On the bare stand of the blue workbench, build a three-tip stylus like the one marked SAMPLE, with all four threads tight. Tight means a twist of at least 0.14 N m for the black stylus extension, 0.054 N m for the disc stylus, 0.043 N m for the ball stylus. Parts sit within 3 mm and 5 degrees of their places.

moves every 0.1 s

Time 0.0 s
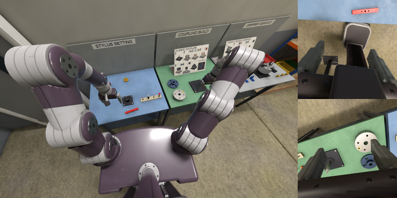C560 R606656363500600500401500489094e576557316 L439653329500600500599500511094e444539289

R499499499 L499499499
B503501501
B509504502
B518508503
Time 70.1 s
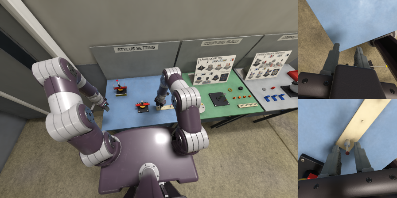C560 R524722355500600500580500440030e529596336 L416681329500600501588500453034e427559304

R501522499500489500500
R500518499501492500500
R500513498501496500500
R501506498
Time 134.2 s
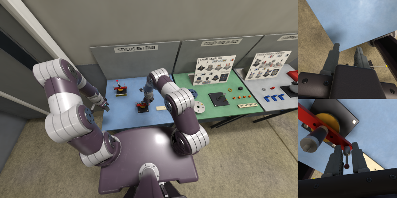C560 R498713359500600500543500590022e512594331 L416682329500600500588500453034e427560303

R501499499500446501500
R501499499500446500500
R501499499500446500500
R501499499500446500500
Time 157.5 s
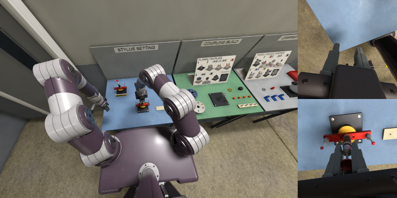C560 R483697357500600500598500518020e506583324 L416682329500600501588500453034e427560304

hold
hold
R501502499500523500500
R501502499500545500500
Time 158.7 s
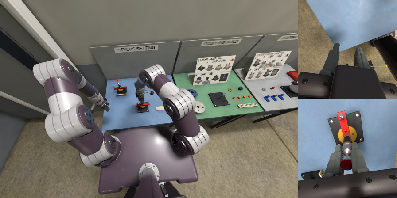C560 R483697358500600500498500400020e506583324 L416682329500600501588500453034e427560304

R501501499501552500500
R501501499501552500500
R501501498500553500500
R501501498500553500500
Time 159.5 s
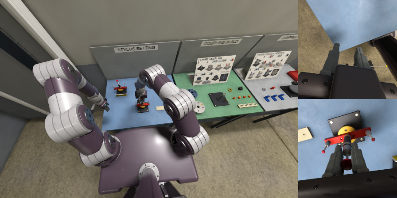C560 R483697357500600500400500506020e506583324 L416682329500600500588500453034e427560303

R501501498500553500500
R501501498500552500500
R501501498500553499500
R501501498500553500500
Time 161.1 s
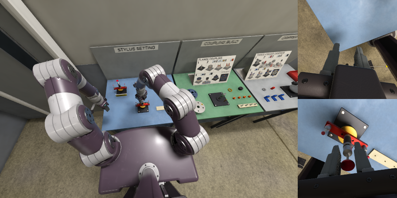C560 R483698357500600500559500581030e506584324 L416682329500600501588500453034e427560303

R501499499500447500500
R501499500500446500500
R501500500500446500500
R501500499499446500500
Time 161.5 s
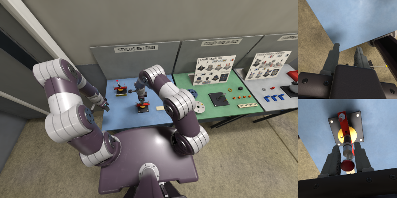C560 R483698357500600501480499598030e506584324 L416682329500600500588500453034e427560303

R501499499499447500500
R502499499500446501500
R502499499500445501500
R501499499499446500500
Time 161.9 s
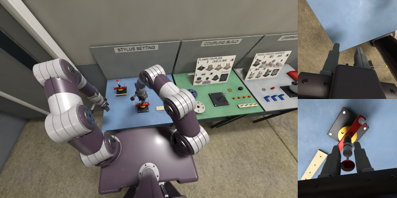C560 R484698357500600501414500551030e506583324 L416682329500600500588500453034e427560303

R501499499499446500500
R501499499500446500500
R501499500500447500500
R501499499500446500500
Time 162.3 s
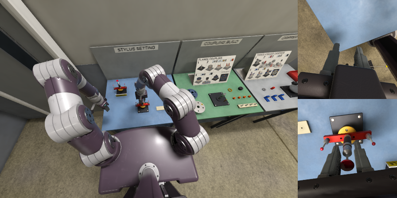C560 R483698357500600500405500470030e506584324 L416682329500600500588500453034e427560303

R501499499500446500500
R501499499500446500500
R501500499500446500500
R501500499499446500500
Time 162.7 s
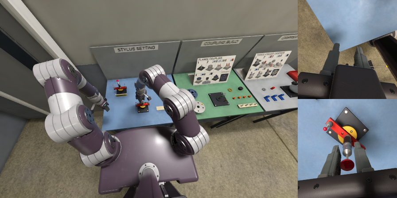C560 R483698357500600501459501409030e506584324 L416682329500600500588500453034e427560303

R501499499499446500500
R501499500500447500500
R501499500500446500500
R501499499500445500500
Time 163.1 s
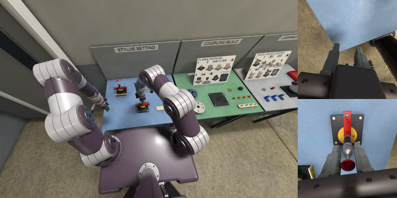C560 R483698357501600500540500408030e506584324 L416682329500600500588500453034e427560303

R501499499500446501500
R501499499500446501500
R502499499500447500500
R501499499500447500500
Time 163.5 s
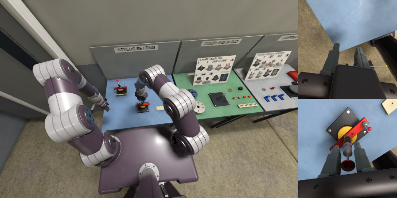C560 R483698357500600500595500468030e506584324 L416682329500600500588500453034e427560303

R501499499500446500500
R501499499500449500500
R501499499500469500500
R501499499500490500500
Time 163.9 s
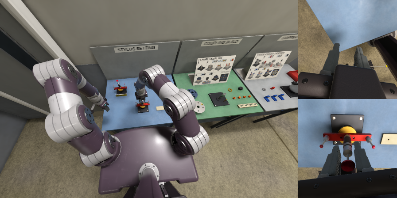C560 R483698357501600501594499535030e506584324 L416682329500600500588500453034e427560303

hold
hold
R501499500500500501470
hold
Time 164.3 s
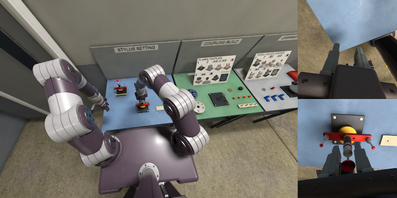C560 R483698358500600500593500536028e506584324 L416682329500600500588500453034e427560303

hold
hold
R501499499500504500500
R501499499500524500500
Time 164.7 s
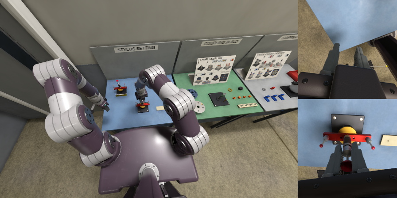C560 R483698358500600500594500534020e506584324 L416682329500600500588500453034e427560303

R501499499500544500500
R501499499500552500500
R501499499500554500500
R500499499500554500500
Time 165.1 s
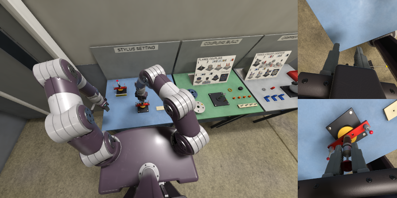C560 R484698358500600500592500461020e506584324 L416682329500600500588500453034e427560303

R500499499501554499500
R500499499501554499500
R500499499500554500500
R500499499500554500500
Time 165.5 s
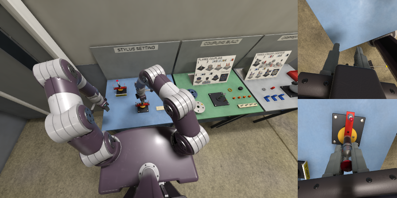C560 R483698357500600500533500405020e506584324 L416682329500600500588500453034e427560303

R500499499500554500500
R500499500500554500500
R500499500501554500500
R500499500501554500500
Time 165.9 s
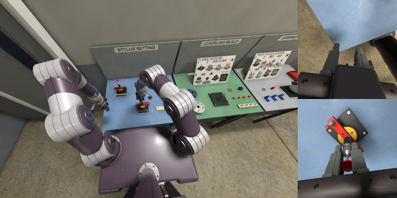C560 R484698357500600500452500412020e506584324 L416682329500600501588500453034e427560304

R500499500500555500500
R500499501501554500500
R500499501501553499500
R500499501500554499500
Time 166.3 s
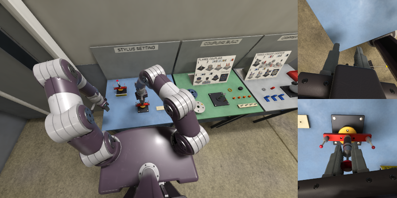C560 R484698358500600500403500477020e506584324 L416682329500600501588500453034e427560304

R500499501500555500500
R501499501501554500500
R501499501501554500500
R501499501500554500500
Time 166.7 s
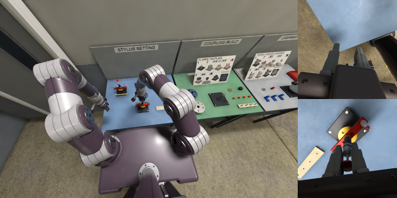C560 R484698358500600500418500558020e506584324 L416682329500600501588500453034e427560304

R501499500500554500500
R501499500500554500500
R501498500501553500500
R502498500501554500500
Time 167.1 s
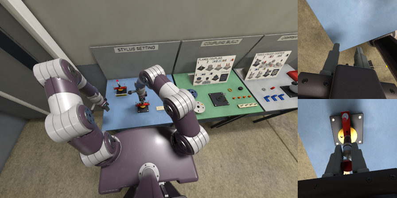C560 R483698357500600500488500599020e506584324 L416682329500600500588500453034e427560304

R502498500500554500500
R502498500501554500500
R501498500501551500514
R501498500500531500510
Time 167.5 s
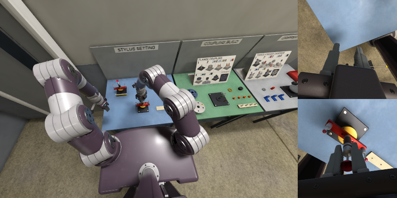C560 R483698358500600500564500577032e506584324 L416682329500600500588500453034e427560303

R502499499500510500500
hold
R501499498501496499500
R501499498500476500500
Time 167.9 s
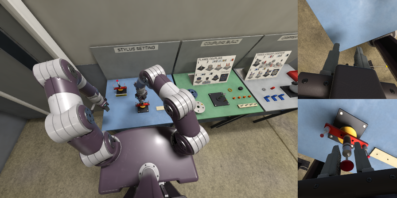C560 R483698358500600500569500572030e506584324 L416682329500600500588500453034e427560303

R501500499500456500500
R501500499500447500500
R501499499500446500500
R502499499499446500500
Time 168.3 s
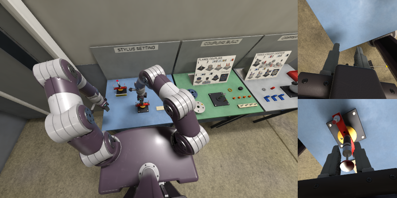C560 R483698358500600501501499600030e506584324 L416682329500600500588500453034e427560303

R501499499499446500500
R501499499500446501500
R501499499500446501500
R501499499499446500500
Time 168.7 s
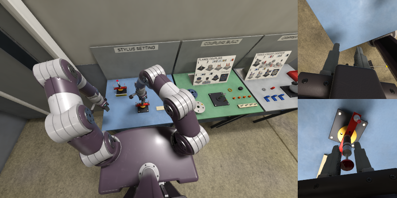C560 R483698357500600501427500568030e506584324 L416682329500600500588500453034e427560303

R501499499499445500500
R501499499500446500500
R501499499500446500500
R501499499500446500500
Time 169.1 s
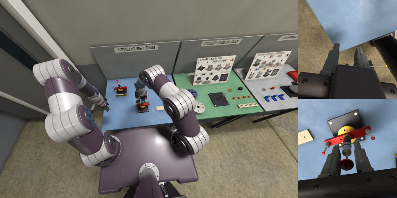C560 R483698357500600500400500491030e506584324 L416682329500600500588500453034e427560303

R502499499500446500500
R502499499499445500500
R501499499499446500500
R501500499500446500500
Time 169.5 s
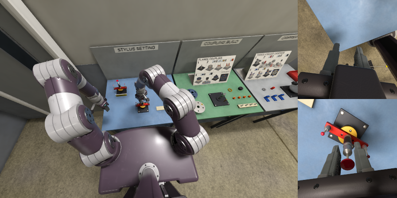C560 R483698358500600500440500420030e506584324 L416682329500600500588500453034e427560303

R501499499500446500500
R501499499500446500500
R501499499500446500500
R501499499500446500500
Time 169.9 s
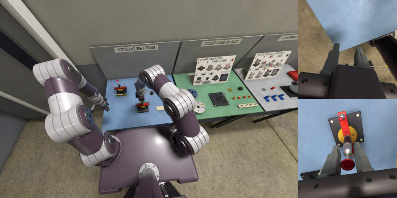C560 R483698357501600500519500402030e506584324 L416682329500600500588500453034e427560303

R501499499499445500500
R501499499499446500500
R501499500500446501500
R501499500500446501500
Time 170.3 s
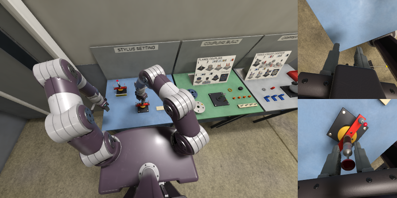C560 R483698358500600500586500449030e506584324 L416682329500600500588500453034e427560303

R501499499500447500500
R501499499500446500500
R501499499500450501500
R501499499500469501500
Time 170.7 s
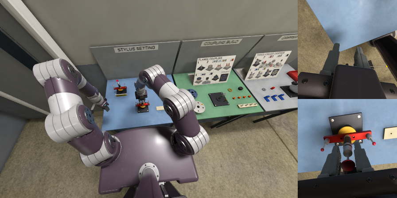C560 R483698358500600500596500527030e506584324 L416682329500600500588500453034e427560303

R502499499500489500500
hold
hold
R501499499500501500470
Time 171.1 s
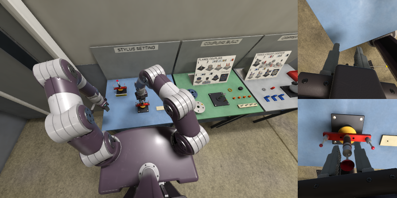C560 R484698358500600500593500536030e506584324 L416682329500600500588500453034e427560303

hold
hold
hold
R501499499500504500500
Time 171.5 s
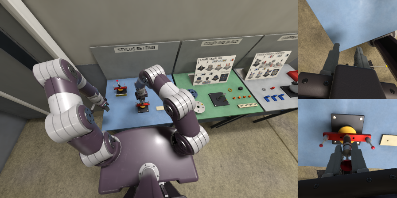C560 R484698358500600500594499535020e506584324 L416682329500600500588500453034e427560303

R501499499500523500500
R501499499501544500500
R501499499501552500500
R501499499500554500500
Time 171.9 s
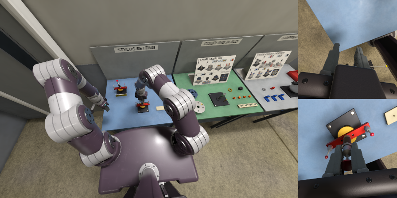C560 R484698357500600500596500471020e506584324 L416682329500600500588500453034e427560303

R500499499500554500500
R500499499501554500500
R500499499501554500500
R500499499500554500500
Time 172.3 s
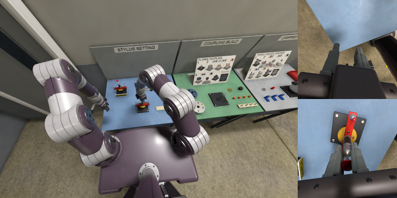C560 R483698357500600500542500409020e506584324 L416682329500600500588500453034e427560303

R500499500500554500500
R500499500501554500500
R500499500501554500500
R500499500501555500500
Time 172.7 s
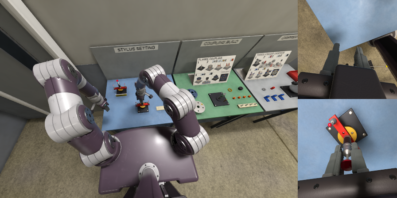C560 R484698357500600500461500408020e506584324 L416682329500600501588500453034e427560304

R500499500501554500500
R500499500501554500500
R500499500501554499500
R500499500500554499500
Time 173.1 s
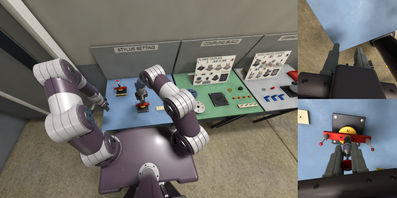C560 R483698357500600500405500468020e506584324 L416682329500600500588500453034e427560304

R500499500501554500500
R501499501501554500500
R501499500500554500500
R501499500500554500500
